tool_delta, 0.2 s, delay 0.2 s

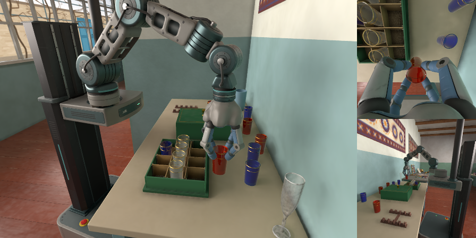R 118 317 509, 0 100 -1, 59 -1 -81, 40, tips 0 -30 156, 29 0 157, 0 29 157, -30 0 157. Base. Camera 481, -1 39 92, 100 2 0

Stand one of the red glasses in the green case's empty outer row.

R462437504501500500485t500509497i485500494m500485494r513500495 B500500500
